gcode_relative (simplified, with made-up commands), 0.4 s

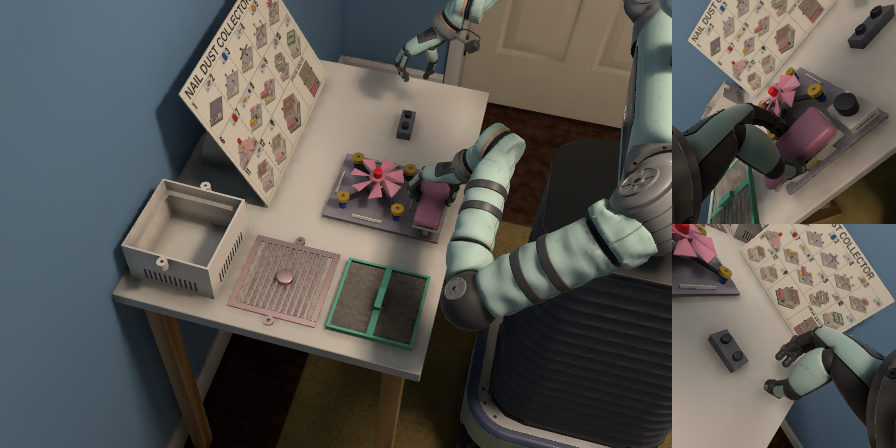R 495 -279 97, 0 0 -100, 96 29 0, 30, tips 13 18 104, 20 60 105, 5 60 105. L 392 24 63, 0 0 -100, -100 1 0, 45, tips 12 -11 104, 20 -68 106, 5 -69 105. Base. Camera 324 983 1166, 16 -60 -78, -96 -27 1

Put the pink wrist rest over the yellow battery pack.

T1 G91 G1 X0.0 Y0.0 Z0.0 A0.0 B0.0 C0.0 S29.8
T2 G91 G1 X3.5 Y-1.0 Z-3.9 A3.4 B0.6 C1.0 S29.7
T2 M100 (thumb) 0.9 -0.2 0.7
